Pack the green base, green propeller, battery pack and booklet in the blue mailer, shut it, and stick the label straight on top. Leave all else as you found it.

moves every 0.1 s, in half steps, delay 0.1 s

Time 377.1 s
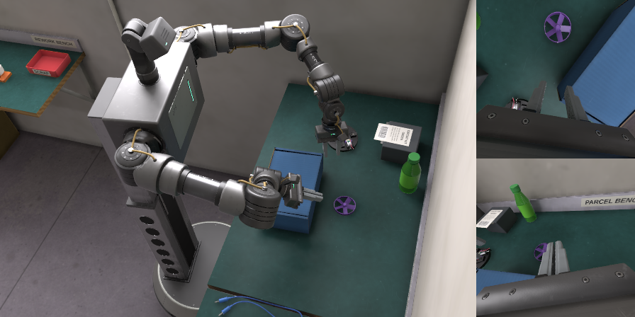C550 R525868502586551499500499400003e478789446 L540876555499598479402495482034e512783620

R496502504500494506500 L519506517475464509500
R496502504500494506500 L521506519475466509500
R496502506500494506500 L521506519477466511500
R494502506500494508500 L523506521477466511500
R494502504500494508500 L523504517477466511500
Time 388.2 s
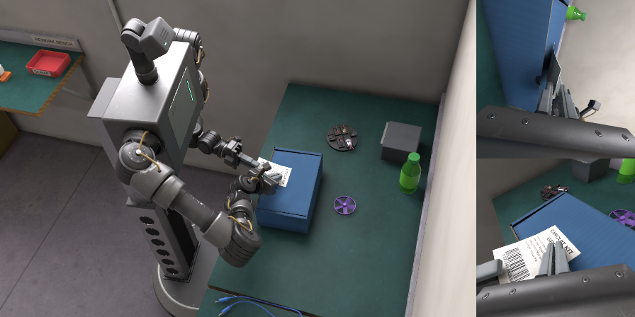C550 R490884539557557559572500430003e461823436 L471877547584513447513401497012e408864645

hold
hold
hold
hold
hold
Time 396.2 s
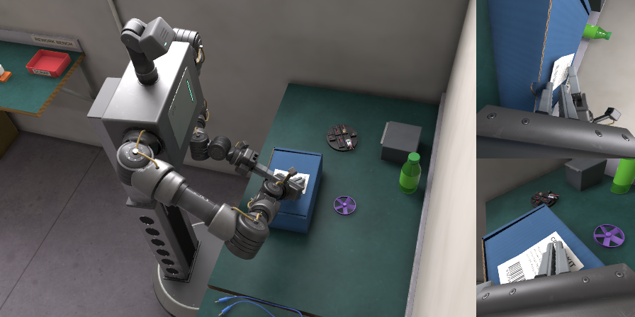C550 R510884533553556563576500435004e468810436 L482882539583543465542410488012e406870618

hold
hold
L502500500
hold
R498502498 L494496504
R498492500 L481488509
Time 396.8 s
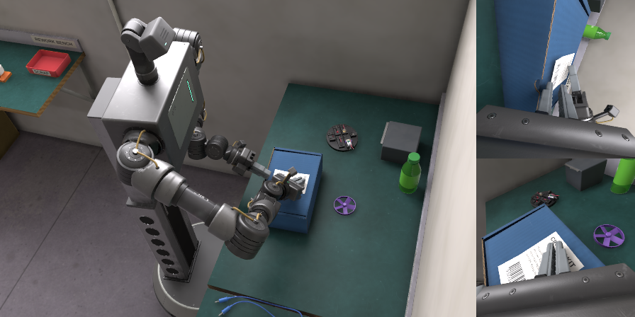C550 R511884533553556563576500435004e468810436 L481881540583543465542410488012e405870619

R488484503 L469478520
R473480508 L456470533e441486521
R453490511 L449466547500500500518e426478532
R445500515 L449464555e428474540
R451514513e482536499 L455466555500500500540
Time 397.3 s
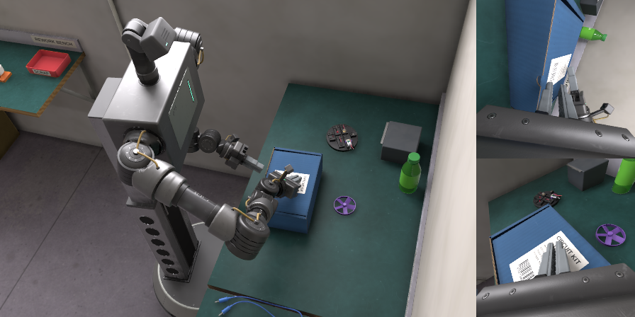C550 R505882535553557563576500436004e467810435 L472875547583544465542410488012e391867624

R473524508 L465472550500500500540
R492526504 L478482535500500500527
L491492517
L498498504
R500510498
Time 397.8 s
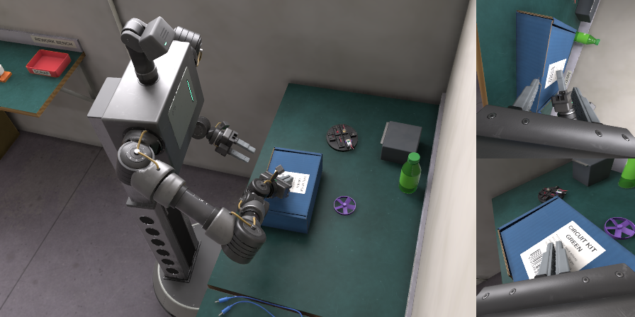C550 R500884536553556563576500435004e465815435 L466870555583544465542410488060e385863631

R500504498
R498492498
R488482501
R471478508
R455486513
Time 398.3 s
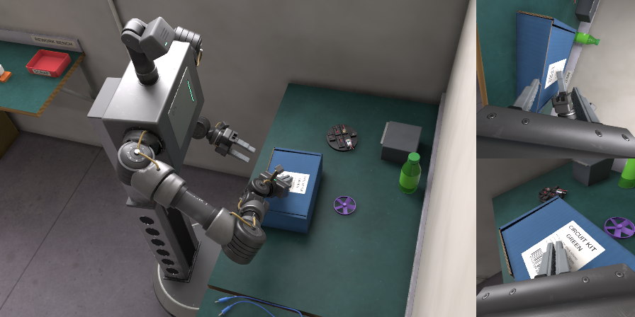C550 R499883536553557563576500435004e465814435 L466871555583544465542410488060e385863631

R447498517
R455512513
R473528508
R492528502
R500518500
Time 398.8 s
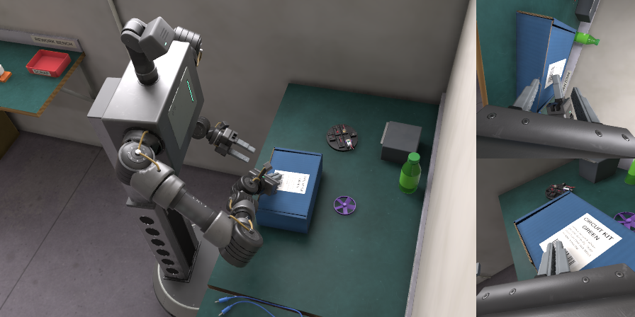C550 R489885539553557563576500435004e461821435 L466870555583544465542410488060e385863631

hold
hold
hold
hold
R498488496e510484499
R496464492498500502540
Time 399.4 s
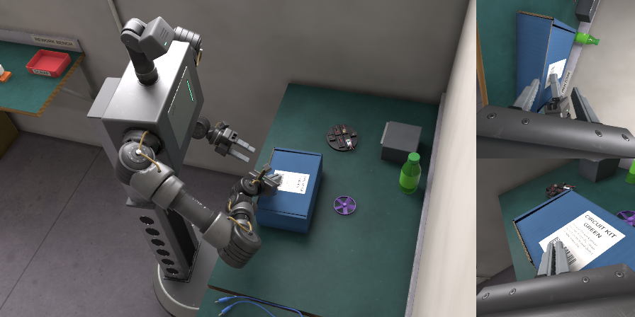C550 R489885539553556563576500435004e461821435 L466871555583544465542410488060e385863631

R493430482500500500540
R488412467500500500540
R479410453500500500540
R477420451500500500540e491430447
R479444457500500500528
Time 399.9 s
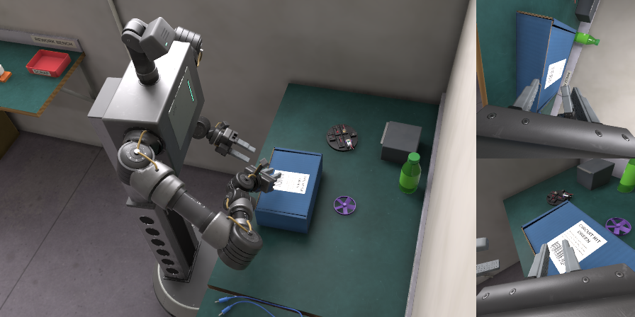C550 R487870534553557563576500435032e462810428 L466871555583544465542410488060e385863631

R486464471
R493482484
hold
hold
hold
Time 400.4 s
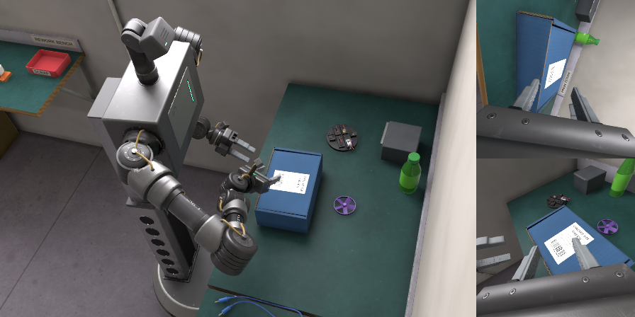C550 R484861527553557563576500435060e460802421 L466871555583544465542410488060e385863631

hold
hold
hold
hold
hold
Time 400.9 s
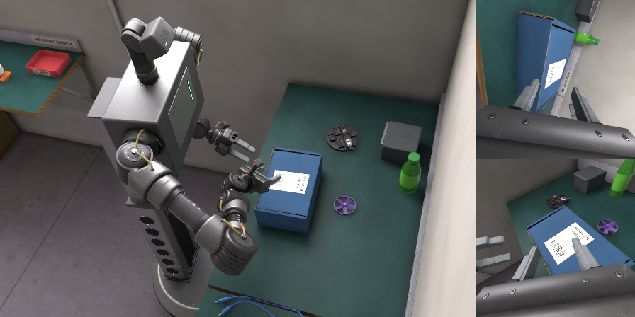C550 R484861527553557563576500435060e460802421 L466871555583544465542410488060e385863631

hold
hold
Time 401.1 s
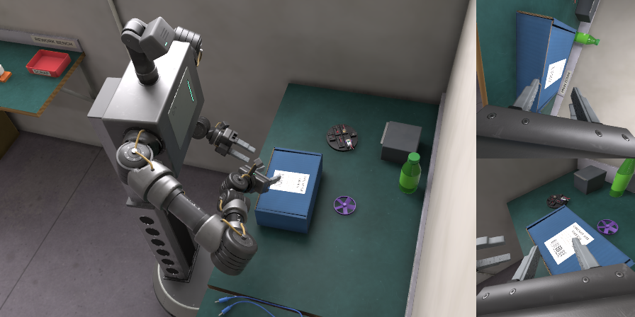C550 R484861527553557563576500435060e460802421 L466871555583544465542410488060e385863631

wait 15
R498500500
done
